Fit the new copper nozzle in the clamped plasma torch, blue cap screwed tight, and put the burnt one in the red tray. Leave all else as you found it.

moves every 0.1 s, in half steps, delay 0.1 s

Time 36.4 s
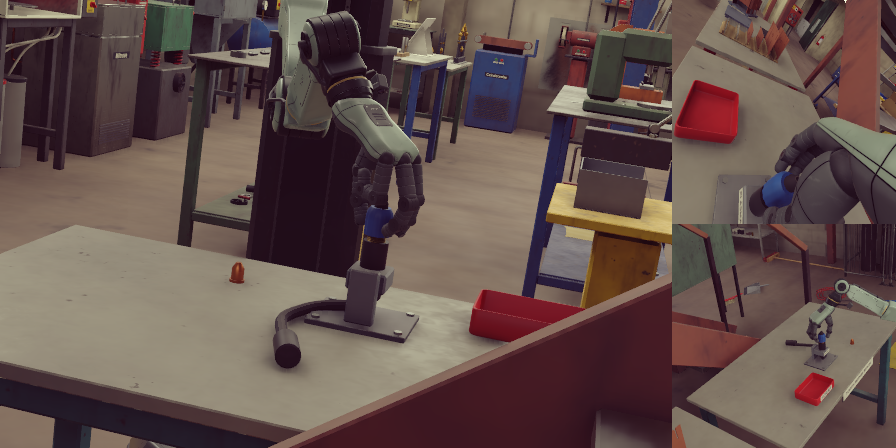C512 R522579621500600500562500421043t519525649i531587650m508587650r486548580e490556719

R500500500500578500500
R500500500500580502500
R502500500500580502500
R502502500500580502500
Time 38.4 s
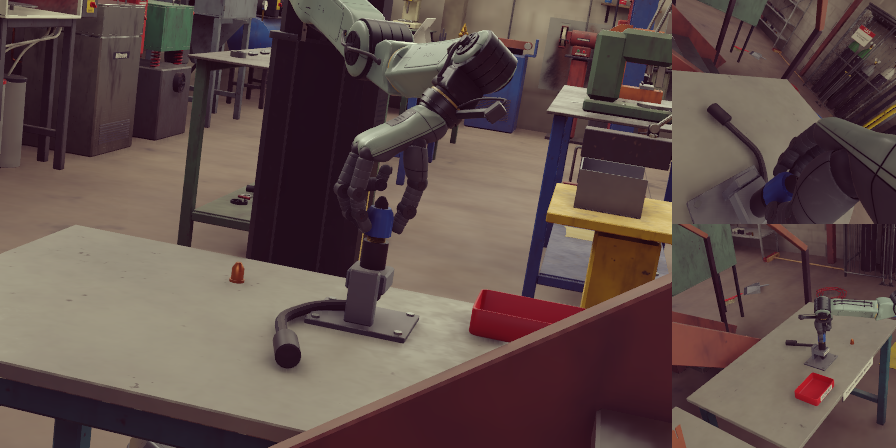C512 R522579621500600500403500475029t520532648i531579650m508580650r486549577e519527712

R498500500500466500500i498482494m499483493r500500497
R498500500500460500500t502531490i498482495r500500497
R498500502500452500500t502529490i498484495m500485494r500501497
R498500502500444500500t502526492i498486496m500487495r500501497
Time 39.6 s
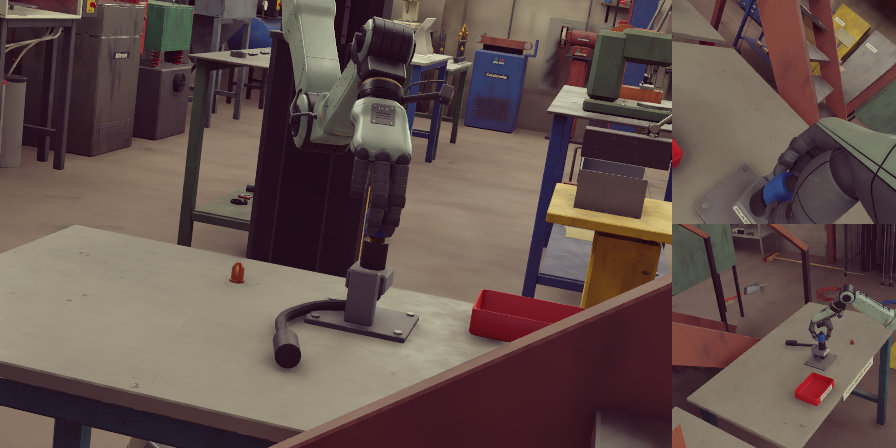C512 R523579621499600500509500400029t519531648i531579650m508580650r486551568e500562725

R498500500502420498500
R498500498502420498500
R498500498502422498500
R498500498500426498500
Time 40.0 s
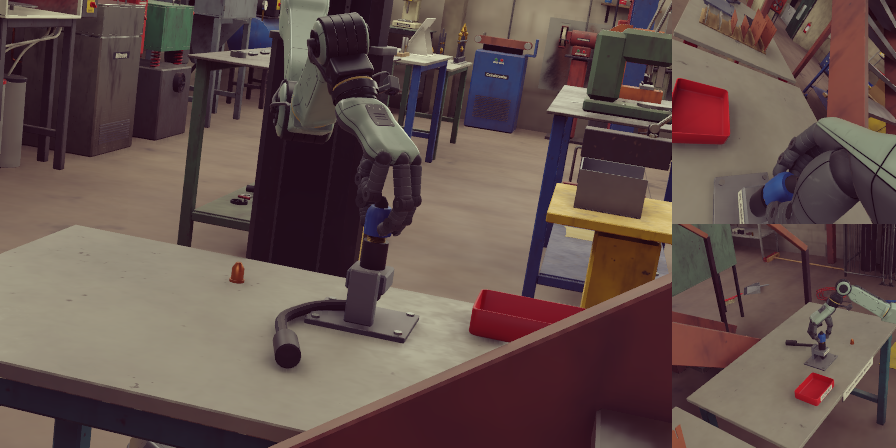C512 R522579621499600500565500424029t519531648i531579650m508580650r486551568e491558720

R498500498502430498500
R498500498502438498500
R500500498502450498500
R500500498502456500500
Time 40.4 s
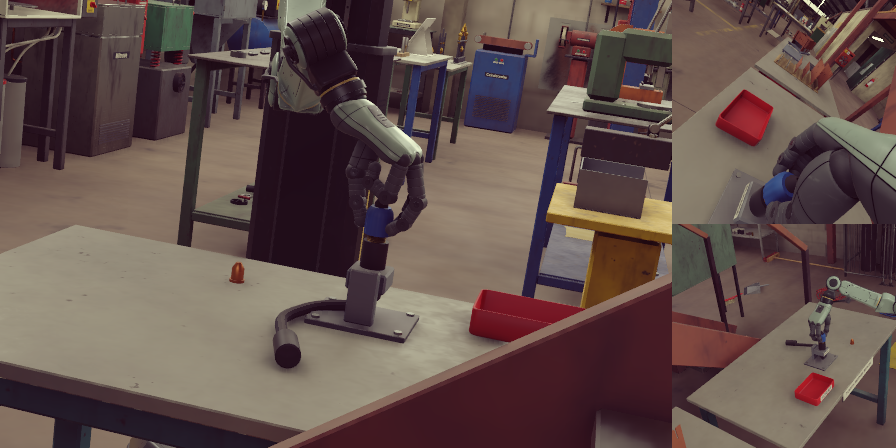C512 R522579621500600499593500464029t519531648i531578650m508580650r486551568e487545712

R500500498502460500500t501516496i498492498m499492497
R500500498500468500500t500506499i499497499m500497499
R500500498500474500500t499500500i500501500m500501500
R500500500502480500500t499500500
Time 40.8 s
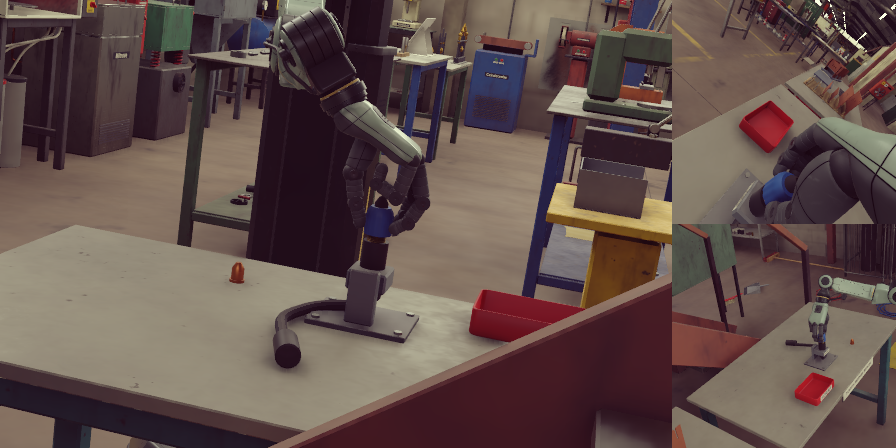C512 R522579621500600499600500491030t520530649i531579650m508580650r486551568e487530705

R500500500502490500500t499500500i500501500m500501500
Rt499499500m500501500
Rt499497500i500503500m500503500
Rt499495499i500507500m500506500r500499503
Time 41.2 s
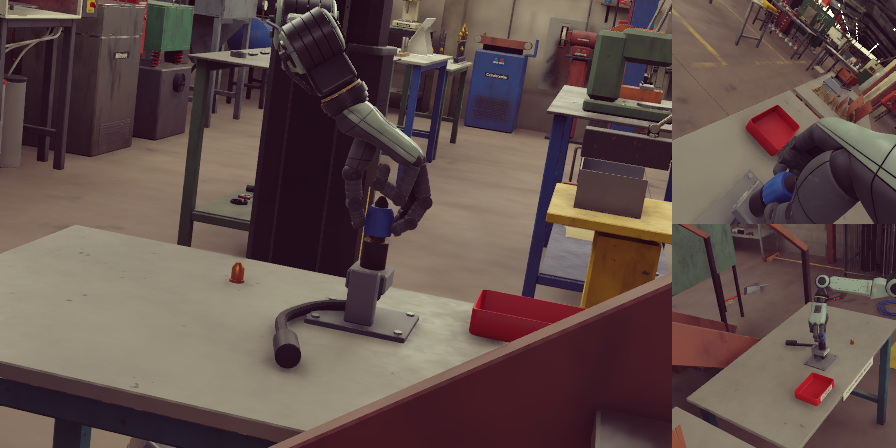C512 R522579621500600500600500498034t520528649i531581650m508582650r486551568e487520702

Rm500505500r500498507
Rt500498500i500503500r500497508
R498500500500508500500r500498507
R498500500500518500500r500499505
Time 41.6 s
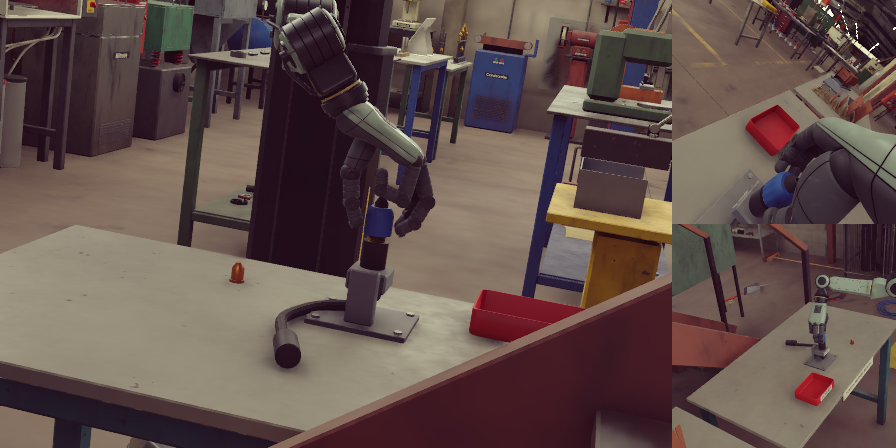C512 R522579621500600500600500497044t519524648i531587650m508587650r486548575e487520702

R500502500500526500500t500501500
R500500502500532500500
R500500502500538500500r500500501
R500500502500540500500
